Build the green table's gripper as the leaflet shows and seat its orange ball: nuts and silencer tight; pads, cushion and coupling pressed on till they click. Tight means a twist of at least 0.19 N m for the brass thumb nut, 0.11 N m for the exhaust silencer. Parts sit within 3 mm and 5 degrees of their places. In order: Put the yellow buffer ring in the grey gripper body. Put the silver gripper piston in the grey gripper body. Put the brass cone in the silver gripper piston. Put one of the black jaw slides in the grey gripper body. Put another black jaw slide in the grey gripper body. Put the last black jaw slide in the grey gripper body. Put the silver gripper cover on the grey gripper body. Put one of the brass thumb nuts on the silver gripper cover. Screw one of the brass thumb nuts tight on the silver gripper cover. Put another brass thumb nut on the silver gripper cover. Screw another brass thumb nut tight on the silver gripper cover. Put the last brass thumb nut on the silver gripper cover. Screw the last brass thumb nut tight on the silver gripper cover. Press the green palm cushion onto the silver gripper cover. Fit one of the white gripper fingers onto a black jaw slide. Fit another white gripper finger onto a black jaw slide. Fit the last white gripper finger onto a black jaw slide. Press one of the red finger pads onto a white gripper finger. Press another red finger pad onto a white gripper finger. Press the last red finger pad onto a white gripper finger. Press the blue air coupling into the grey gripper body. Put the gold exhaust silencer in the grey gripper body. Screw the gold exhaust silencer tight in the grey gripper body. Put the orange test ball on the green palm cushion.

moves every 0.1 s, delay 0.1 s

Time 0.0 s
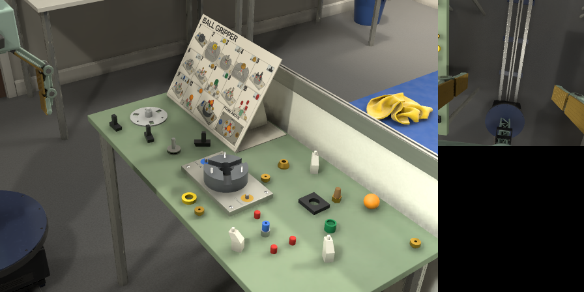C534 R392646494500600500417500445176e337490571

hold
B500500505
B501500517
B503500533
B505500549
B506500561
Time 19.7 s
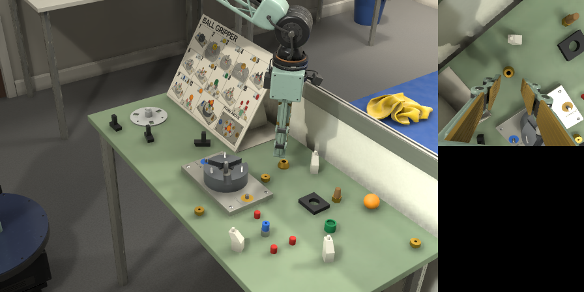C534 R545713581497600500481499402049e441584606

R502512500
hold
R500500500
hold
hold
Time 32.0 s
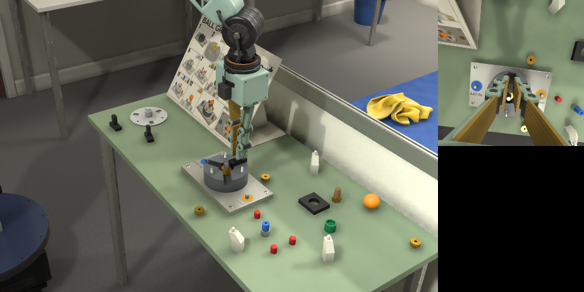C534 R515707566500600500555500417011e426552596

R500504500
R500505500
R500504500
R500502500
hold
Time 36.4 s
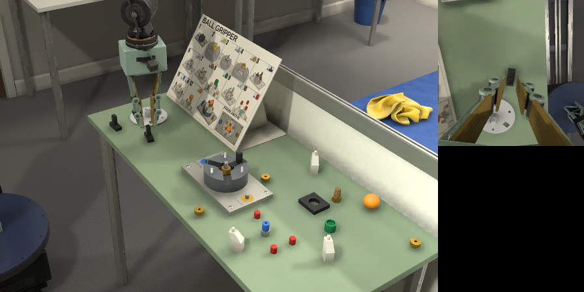C534 R448715617500600500406500467027e410519623

R500510500
hold
hold
R500499500500500500473
R500500500
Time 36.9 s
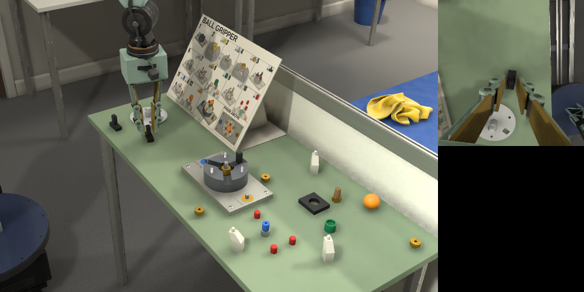C534 R448720617500600500406500466027e413523623

hold
hold
hold
hold
hold
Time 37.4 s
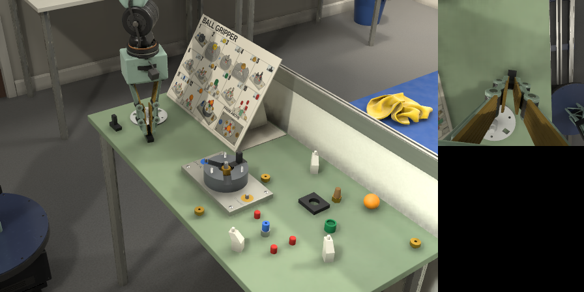C534 R448720617500600500406500466011e413523623

hold
R500491499
R502480497500498500500
R509470490500494500500
R519468481500491500500
R529472469501487501500
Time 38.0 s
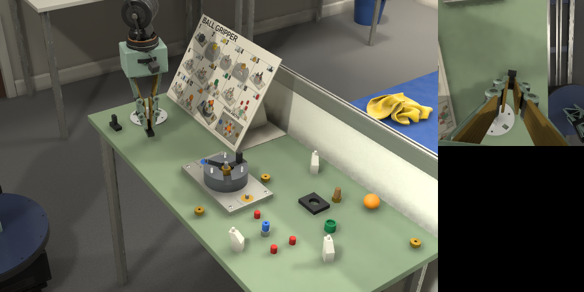C534 R450713615501600499407500463011e408518622

R537478461500483501500
R541486456500480500500
R542491455499479499500
R543494454499479498500
R543496454498479498500
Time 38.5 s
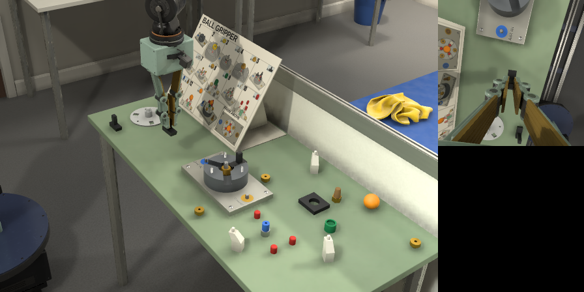C534 R468702595498600501423499436011e407519611

R542498454498479498500
R542500455498481497500
R538502459499485497500
R532504465499489498500
R524508475498494498500
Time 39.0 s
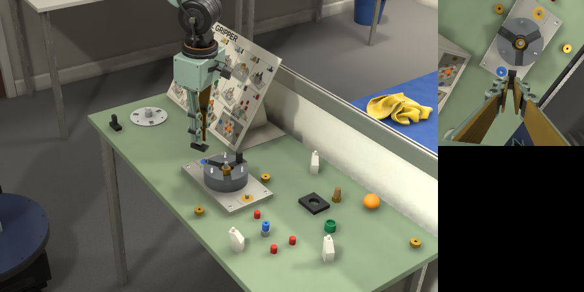C534 R490701573498600501450500413011e414532599

R515511485498497498500
R507508493
hold
hold
hold
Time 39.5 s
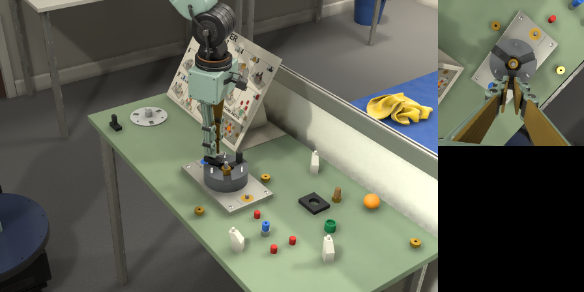C534 R497705565499600500456500410011e417539595

R500501500
R500502500
R500504500
R500504500
R500504500
